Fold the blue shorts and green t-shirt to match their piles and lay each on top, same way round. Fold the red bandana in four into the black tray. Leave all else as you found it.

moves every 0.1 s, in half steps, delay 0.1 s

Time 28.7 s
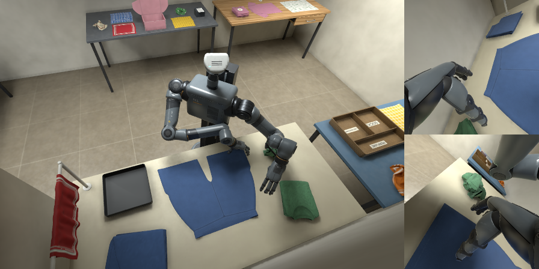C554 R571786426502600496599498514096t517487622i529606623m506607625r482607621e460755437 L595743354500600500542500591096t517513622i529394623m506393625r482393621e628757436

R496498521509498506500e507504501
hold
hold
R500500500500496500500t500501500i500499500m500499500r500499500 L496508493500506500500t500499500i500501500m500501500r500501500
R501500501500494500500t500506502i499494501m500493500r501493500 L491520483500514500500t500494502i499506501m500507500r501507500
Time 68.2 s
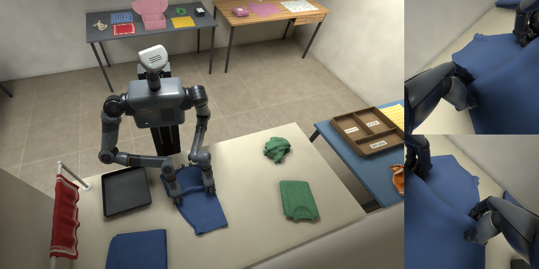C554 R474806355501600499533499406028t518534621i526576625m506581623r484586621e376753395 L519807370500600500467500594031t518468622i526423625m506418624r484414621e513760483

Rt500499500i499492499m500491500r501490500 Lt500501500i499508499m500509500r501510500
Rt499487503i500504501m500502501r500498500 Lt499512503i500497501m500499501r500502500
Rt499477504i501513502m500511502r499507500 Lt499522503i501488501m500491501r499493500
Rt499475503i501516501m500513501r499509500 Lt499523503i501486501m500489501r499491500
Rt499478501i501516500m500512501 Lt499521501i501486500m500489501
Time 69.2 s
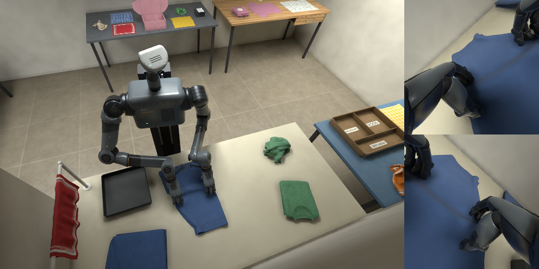C554 R474806355501600499533499406068t517503623i527588625m506586624r484584621e376753395 L519807371500600500467500594067t517497623i527413624m506414624r484415621e513760483

Rt502536495i499481499m500491499 L501510499t502468497i499516500m500509500
Rt504545488i498475496m500487498 Lt503456490i498524497m500513498
Rt503535489i498478496m500487498r500496500 Lt504461488i498523496m500514498r500505500
R497510500t502517495i499485497m500489499r501491500 Lt502478493i499517496m500513498r501510500
Rt500504500i499492499 Lt501494499i499509498m500508500r501508500
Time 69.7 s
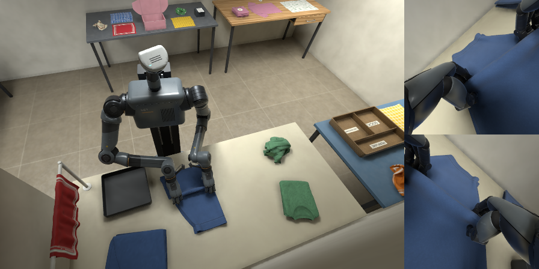C554 R474807355501600499533499406009t519545616i525567623m506573622r485578621e376753395 L519808370500600500467500594008t519455616i525434622m506428622r485422621e513760483

R497510500t499491504i500499500m500499501r500497500 Lt499509504i500500501m500501501r500503500
Rt498478506i501507501m500504501r500503500 Lt498523507i501492502m500495502r500497500
Rt498475506i501509502m500506502r500505500 Lt498527507i501490502m500493502r500495500
Rt499476504i501511502m500506502 Lt498525505i501489502m500492502
Rt499481502i501510502m500506502 Lt499519501i501490501m500493501
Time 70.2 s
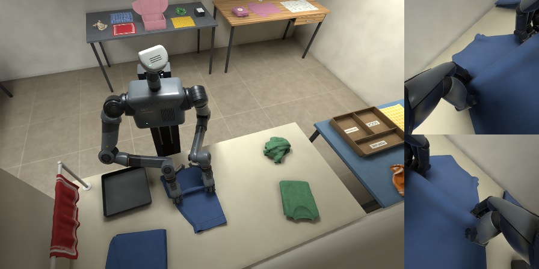C554 R474806355501600499533499406030t517525623i526571624m506574624r485576621e376753395 L519807371500600499467501594031t517475623i526428624m506427624r485424621e513760483

Rt500486500i501508500 Lt499515500i501493500m500495501
R497512500t500490500 Lt500511500
R497512500i500505500 L501510501i500496500
Rt501500500i500502500r500498500 Lt501500500i500498500r500502500
R499510499t501512499i500496500m500498500r500495500 Lt501486499i500505500m500502500r500505500
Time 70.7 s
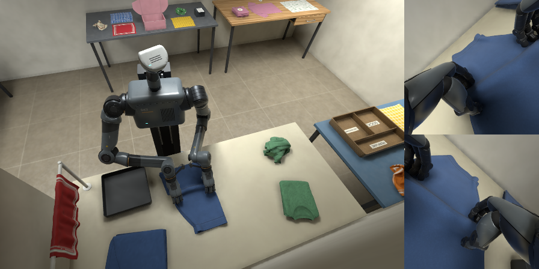C554 R474806355501600499533499406052t516510624i526578625m506577624r485577621e376753395 L519807371500600500467500594053t516491624i526421624m506422624r485423621e513760483

Rt501523497i499489499m500495499 Lt502473496i499512499m500506499
Rt502532493i499484497m500492498 Lt503462492i499519497m500510498
Rt502525494m500492498r500497500 Lt503471493m500509498r500503500
R497510500t501513497i499491498m500493499r500495500 Lt501486496m500507499r501506500
Rt500500502i500497501m500496501r501494500 Lt500502502i500504500m500505501r501507500
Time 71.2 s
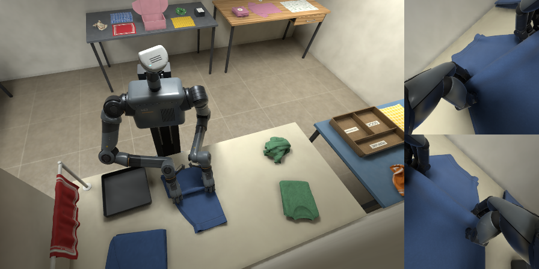C554 R474807354501600500533499406013t518538619i525565622m506570622r485571621e376753395 L519808370500600500467500595009t519458618i525435623m506431623r485429621e513760483

Rt499496503i500498501r501494500 Lt499506503i500502501m500503501r501506500
R497510500t499495502i500499501r500495500 L501508501t499507503r500505500
R497512500t499495502m500498501r500495499 L501510501m500502500r500505500
Lt499505501
Rt500496501i500501500r500498500 Lt500504501i500499500r500502500
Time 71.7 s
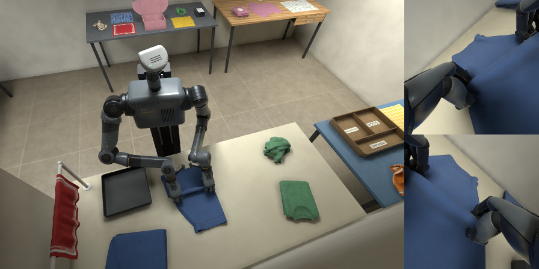C554 R474806354501600499533499406016t517533622i525564624m506567624r486563621e376753395 L519807370500600499467501595013t518465621i525437624m506434623r486437621e513760483

R497512503t500494501i500503501m500502501r500503500 Lt499507502i500497501m500498501r500497500
Rt500491501i501506501m500504501r499507500 Lt499510502i501494501m500495501r499492500
Rt499491501i501506501m500505501r499508500 Lt499511502i501493501m500494501r499491500
Rt499492502i501507501 Lt500511501i501492501
R497512500t499493501i501506501m500504501 Lt500510501i501493501m500496501
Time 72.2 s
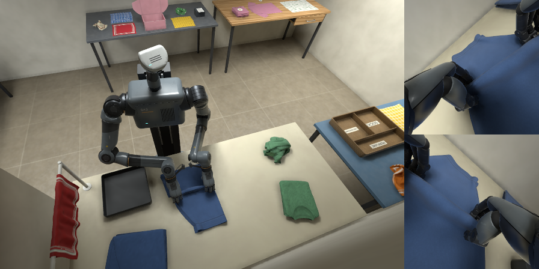C554 R474806355501600499533499406026t517525623i525568624m506569624r485570621e376753396 L519807371500600500467500594026t517473623i525432624m506430624r485430621e513760483

Rt500494501i501506501m500504501 Lt500509501m500497501
Rt500494501 Li500495501m500497501
R496512499t500502500i500501500m500501500r500495500 L500510500t500500501i500499500m500499500r500504500
Rt501510498i500495499m500498499 Lt501490499i500504499m500502500r501506500
R497510497t501518496i499491498m500495499r500495500 Lt502481496i499510498m500505499
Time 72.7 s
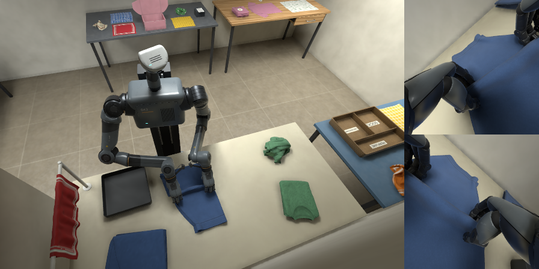C554 R474806355501600500533499406030t517524623i526570624m506571624r486567621e376753396 L519807371500600500467500594032t517477624i526430624m506429624r486432621e513760483

Rt502523494i499488498m500494499 Lt503474492i499513496m500507498
R499510499t503527490i499485496m500492498 Lt504469488i499517495m500509498r500502500
R497510500t503523490i499486495m500492498r500498500 L501506501t502479491m500507498r500502500
Rt503522489i499484494m500491497r500497500 Lt503478489i499516495m500509498r500502500
R496510501t502519491i499485495m500492498r500497500 L500510503r500503500
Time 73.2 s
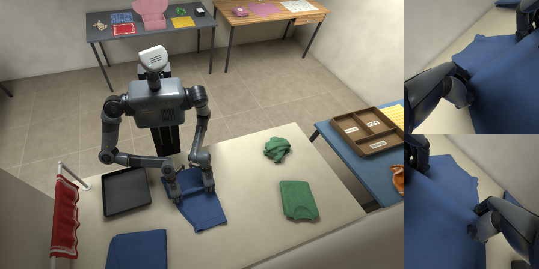C554 R474806355501600499533499406005t518543619i525563623m506565623r486564621e376753396 L519807370500600500467500594006t518459619i525437623m506435623r486436621e513760483

Rt503522489i499482494m500490498r500497500 Lt504476488i498519494m500510497r500503500
R497512500t503524488i498481493m500490497r500497500 Lt504475487i498519493m500511497r500503500
Rt503525487i498480493m500489497r500496500 Lt504474487i498520493r500503500
Ri498479492m500489496 Lt504473486i498521492m500512496r500504500
L501512501
Rt504526486m500488496r500497499 L503512503t504472485
R496512501 Lt504471485m500512496r500503499
hold
Li498522491
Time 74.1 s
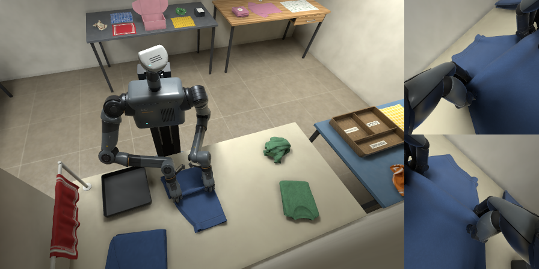C554 R474806355501600499533499406004t518543620i525563624m506563624r486560621e376753396 L519807370500600499467501595005t518459621i525438624m506437624r486440622e513760483

R497512500i498478492r500497499 L500510503t504470484r500503499
Lm500512495
Rt503527486i498478491m500488496
Rt504528485i498478491 Li498523491m500513495r500503499
Ri498477491r500497500
Rm500488495
R496506501503500503500 L501504501t505469483i498523490r500503499
R497494500t504529484i498477490m500487495r500497499 L504490501
R497476497503500503500i498476490 L504472499503498500500
R499456496 L504452496i498523490m500512495r500503500
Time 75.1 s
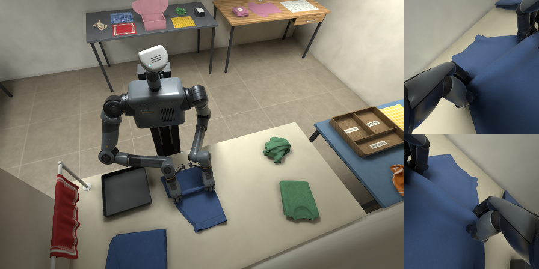C554 R474805355500600500533500406003t518542620i525562625m506562624r486558622e376752395 L519805371500600500467500594004t518460621i525439624m506439624r486442621e514761483

R500446492499500501500 L504440493
R501444490497498500500 L506438491497500500500
R503442489496500499500r500498500e500484480 L506440489496500499500t505468483r500503499
R504442487496500499500 L507442487494500497500
R506442483494500500500t504530484 L507442484494500497500
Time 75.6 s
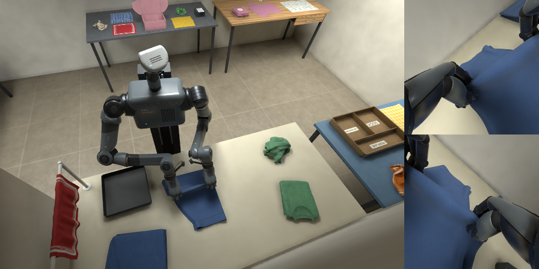C554 R475790352500600498533498406003t519542621i525562625m506561624r486558622e376749391 L520789368501600498467502594004t518460621i525439624m506439624r487443622e515761479

R506442480494500500500r500498499 L507442484496500499500i498524490m500512495
R507442482496500499500m500488495 L508442483496500499500t505468482r500503499
R507442482496500499500t504530483i498475489 L508444483494500497500
R506442480494500497500m500487495r500498499 L508444480494500497500t505467482
R506444480491500497500e507482479 L508444480494500497500i498525489
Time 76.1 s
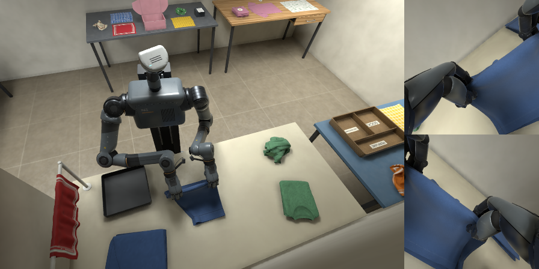C554 R477773347502600494534493406003t519543621i525563625m506562624r487557621e379746386 L522774363502600493467508594004t518459622i525439625m506439624r487443622e518763470

R507446479491500497500 L508444480493500496500r500503499
R507446476491500497500r500497500 L508444477491500497500m500513495
R507446476491500497500i498474489 L508446477491500497500
R510446476491500497500 L511446477491498497500
R511448474491500497500 L513448476491498497500m500513494r500503499
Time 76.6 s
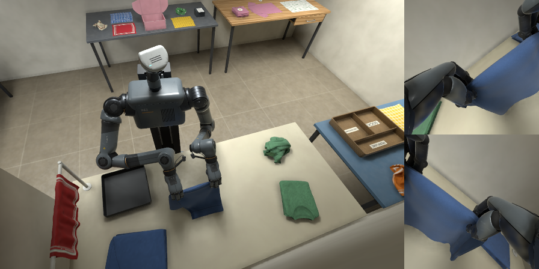C554 R479758340504599486533485407003t519543621i525563625m506561625r487556622e383742381 L524758356505599486467515593004t518459622i525439625m506440625r487444622e521764459

R511448472491500497500t503531483m500487494 L510448473491500497500
R510450470491500497500e513476476 L511448472493500496500
R510448470491500497500 L513448470493500496500e521492450
R510448470491500497500 L511448469491500497500
R511450469491500497500 L511448469491500497500
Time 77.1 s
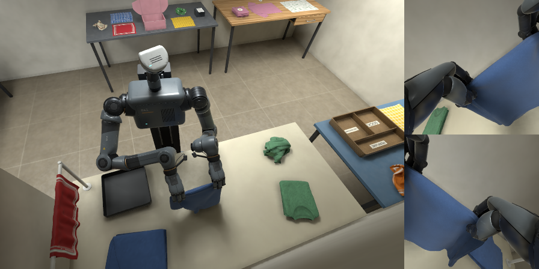C554 R482744332507597478533477408003t519543621i525563625m506561625r487556622e387735375 L527744348508597479467523592003t518459622i525439625m506440625r487444622e525762445

R510458470493500496500 L510456473493500496500
R507468479494500497500 L508468480494500497500i498526489
R504480487 L504480487496500499500
R501490496 L501490496
Lt505466481r500503499
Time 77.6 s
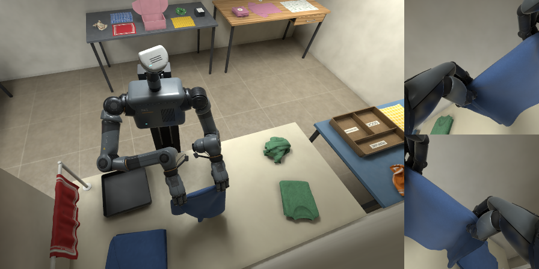C554 R484735326508596474532473409003t519543621i525563625m506561625r487556622e389732372 L530735342509596474468528590004t518459622i525439625m506440625r487444622e526760438

hold
hold
hold
hold
hold
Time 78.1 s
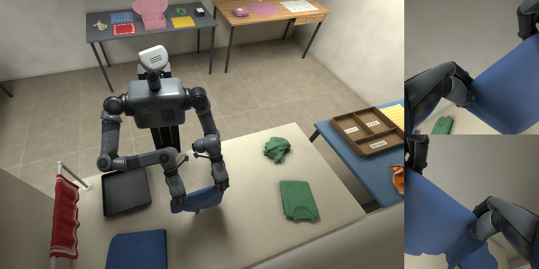C554 R484735326509596474532472410003t519543621i525563625m506561625r487556622e389732372 L530735342509596473468528590004t518459622i525439626m506440625r487444622e526760438

hold
hold
hold
hold
hold
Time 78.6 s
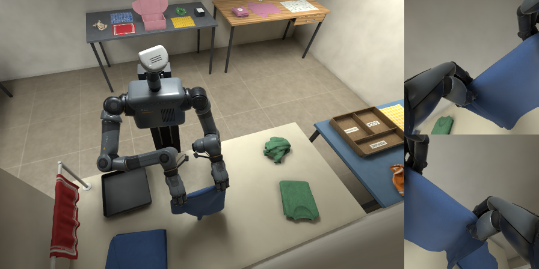C554 R484735326509596474532472410003t519543621i525563625m506561625r487556622e389732372 L530735342509596473468528590004t518459622i525439626m506440625r487444622e526760438

hold
hold
hold
hold
hold
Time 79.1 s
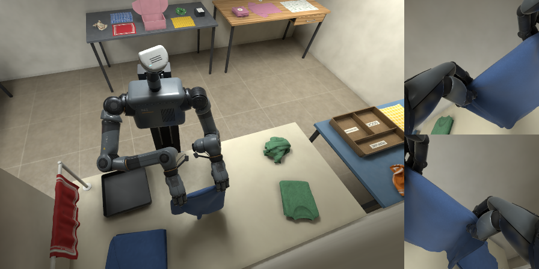C554 R484735326509596474532472410003t519543621i525563625m506561625r487556622e389732372 L530735342509596473468528590004t518459622i525438626m506440625r487444622e526760438

hold
hold
hold
hold
hold
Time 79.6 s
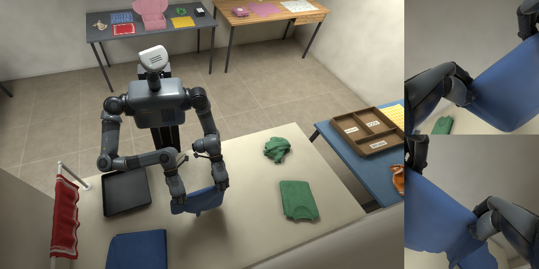C554 R484735326509596474532472410003t519543621i525563625m506561625r487556622e389732372 L530735342509596473468528590004t518459622i525438626m506440625r487444622e526760438

hold
hold
hold
hold
hold
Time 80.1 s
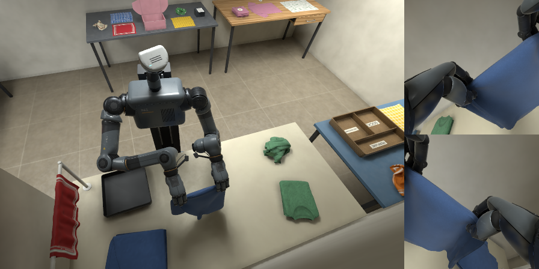C554 R484735326509596474532472410003t519543621i525563625m506561625r487556622e389732372 L530735342509596473468528590004t518459622i525438626m506440625r487444622e526760438

hold
hold
hold
hold
hold
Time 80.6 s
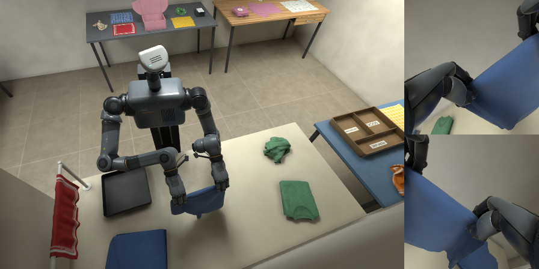C554 R484735326509596474532472410003t519543621i525563625m506561625r487556622e389732372 L530735342509596473468528590004t518459622i525438626m506440625r487444622e526760438

hold
hold
hold
hold
B502500501
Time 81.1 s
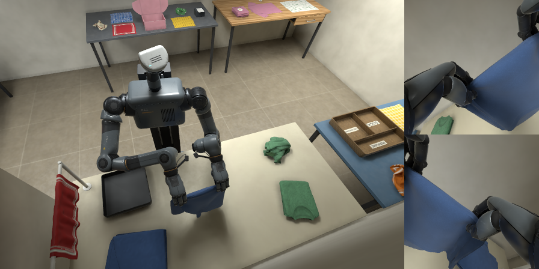C554 R484735326509596474532472410003t519543621i525563625m506561625r487556622e389732372 L530735342509596473468528590004t518459622i525438626m506440625r487444622e526760438

B511500500
R499500499 B526500500
B537500499
B539500499
B532500499
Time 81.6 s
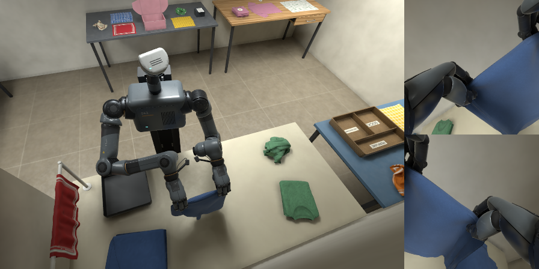C554 R486735315509596474532472410003t519543621i525563625m506561625r487556622e391732358 L532735331510596473468528590003t518459622i525438626m506440625r487444622e529761424

B517500500
hold
hold
hold
hold
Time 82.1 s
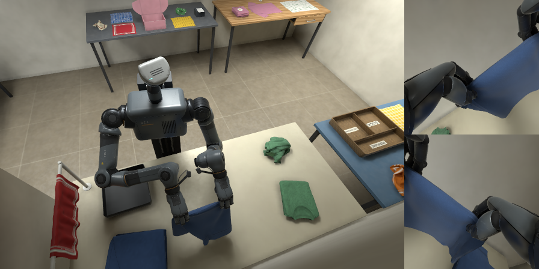C554 R487735309509596473532472410003t519543621i525563625m506561625r487556622e392732354 L532734325509596473468529590003t518459622i525438626m506440625r487444622e529761420

hold
hold
hold
hold
hold
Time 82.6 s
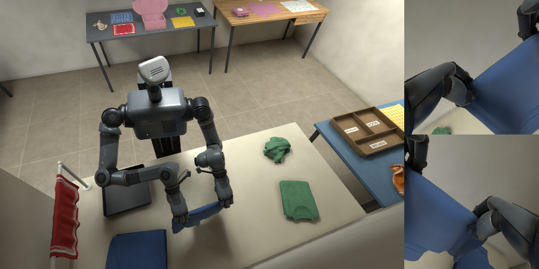C554 R487735308509596474532473409003t519543621i525563625m506561625r487556622e392732354 L533735324509596474468528590003t518459622i525438626m506440625r487444622e529760420

R500500500 L500500500
hold
hold
hold
hold
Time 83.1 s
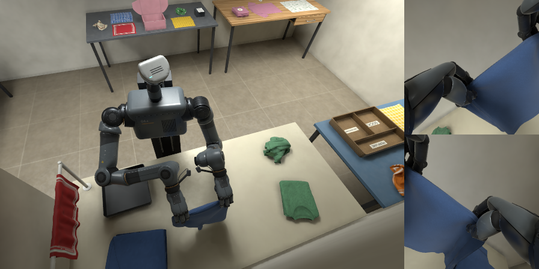C554 R487735308509596474532473409003t519543621i525563625m506561625r487556622e392732354 L533735324509596473468528590003t518459622i525438626m506440625r487444622e529761420

hold
R499500496 L500498497
R497498486497502500500 L497496486497502500500
R496494473494502497500 L496494473494502497500
R494490458490502496500 L494492460491504497500
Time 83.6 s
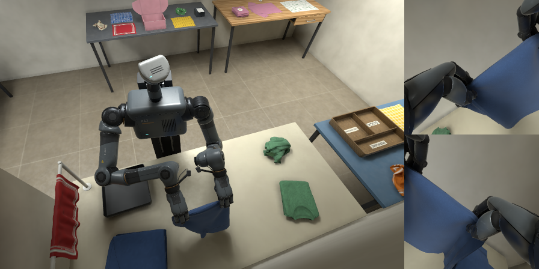C554 R487735306509596472532471410003t519543621i525563625m506561625r487556622e392732354 L532735322509596472469530590003t518459622i525438626m506440625r487444622e529760418

R491488446487504496500 L491490452489504497500
R488486443487506496500 L487488448487504496500
R488488446487504496500 L487488448487504496500m500514494
R486490449487504496500 L486490449487506496500
R483492452487504496500e486492497 L483492452487506496500i498527488
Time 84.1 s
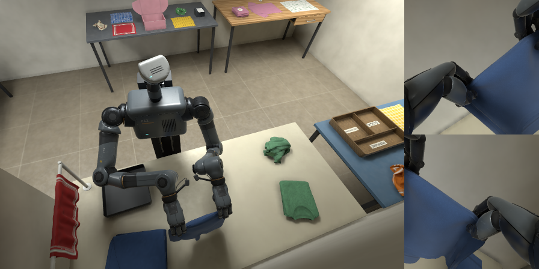C554 R485732291511592462527461412002t519543621i525563625m506561625r487556622e390730353 L530732308511592462473539588003t518459622i525438626m506440625r487445622e529758411

R481492453487504496500m500486494e483492497 L481492453486504497500r500503499
R479494456487506496500e484496499 L480494455486504497500
R477498461489504494500 L477498455489504497500
R474500463490504496500t504531482 L476500456491504497500
R472500463491504497500 L474498458491504497500
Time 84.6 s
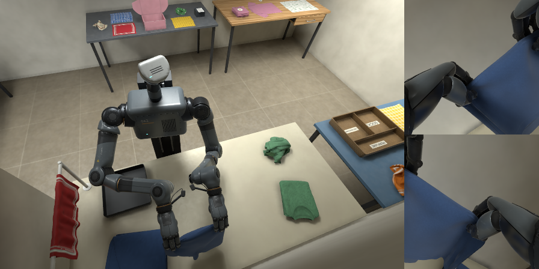C554 R479731278512587452522450416002t519543621i525563625m506561625r487556622e386729353 L524731294512587452478549584003t518459622i525438626m506440625r487445622e527757405

R470498465493502499500 L471498458493502499500
R467498465493502499500 L470498456493502499500
R466500463 L467500456493502499500
R464502465496502499500 L467500456493502499500
R463500466493502499500 L464498456493502499500
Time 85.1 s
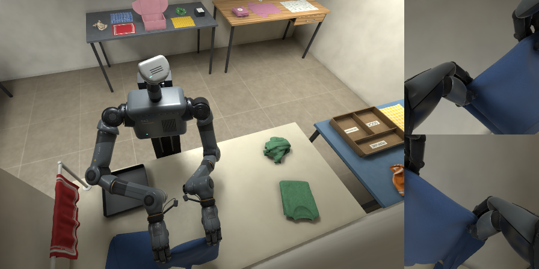C554 R470731268512584447519446418002t519543621i525563625m506561625r487556622e381729354 L516731281513584447481555582003t518459622i525438626m506440625r487445622e523754398

R462500465493502499500e477494503 L463500458493504499500e494484475
R460498466493502499500e477492503 L463500458493504499500e504480473
R459500468493502499500e479496504 L462500459493502499500e505478472
R459500468494502497500 L460500461493502499500
R457500469494502497500 L460500461493502499500e489482472
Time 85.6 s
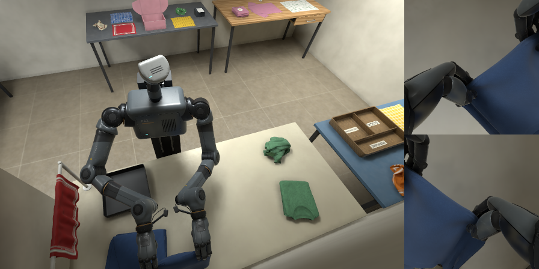C554 R459731258512580442517440421002t519543621i525563625m506561625r487556622e375727355 L506731269513580442483559579003t518458622i525438626m506440625r487445622e521749390

R456502471493502499500 L456500462493502499500e500476472
R456500471493502499500 L456500465493504499500e496478473
R455500472493502499500 L459500468494504500500e494478475
R455502475493502499500 L455502472494502500500e497476475
R453502476494502497500 L455500475493502499500e490478476
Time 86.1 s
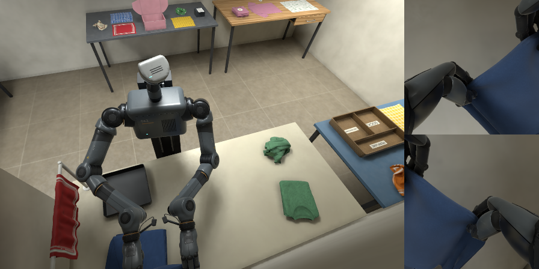C554 R447732249512577437515436425002t519543621i525563625m506561625r487556622e370727357 L494732258512577438485564576003t518458622i525438626m506440626r487445622e520742382

R455500478496502499500 L453502476493504499500e489480477
R453502479494502500500 L452502478493502499500e493476476
R448504479493502499500 L448504479494502500500e494468472
R443506478493500499500 L443506478494502500500e489464469
R439508476493500499500 L439508476493500499500e476464470
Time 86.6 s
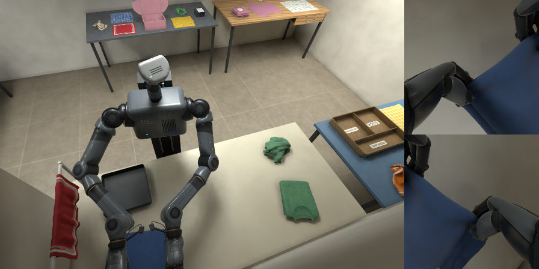C554 R433733242512573433513432428002t519543621i525563625m506561625r487556622e365728360 L480733251512573433487568572003t518458622i525438626m506440626r487445622e516734374

R435510475493500499500 L436510476493500499500e460472475
R438514478493500499500 L439512479494500500500e452478480
R443516481 L442516482494500500500
R453514482494500497500 L450516485493502499500
R465516487493500499500 L465518487
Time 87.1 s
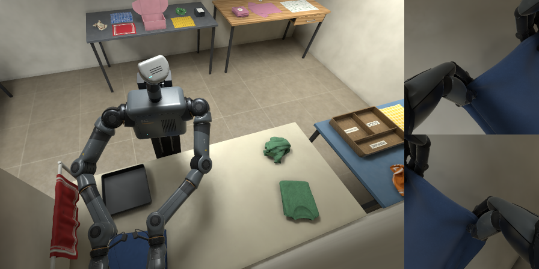C554 R416736236512570429512428432002t519543621i525563625m506561626r487556622e362730363 L463737244512569429488572568003t518458622i525438626m506440626r487445622e503728369

R480520494494500500500 L480520494496500499500
R490520501 L492520503
R496524510 L496524510
R499528518501500499500 L499530518501500501500
R497534525503500500500 L496534527
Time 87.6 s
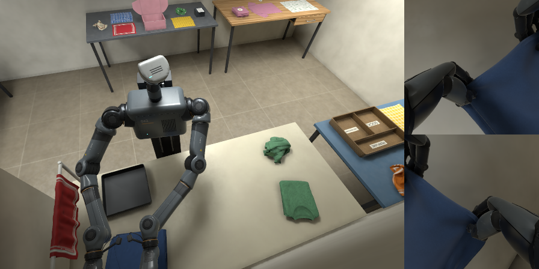C554 R412743236513568428512426433002t519543621i525563625m506562626r487556622e364736367 L459743244513568428488574567003t518458622i525438626m506440626r487445622e500729370

R493538533 L496538533503500500500
R493542538503500500500e487522533 L493542538504502501500
R495544542503500500500e485520535 L492544542
R492544545 L492544545503500500500
R493546547503500500500 L493546547
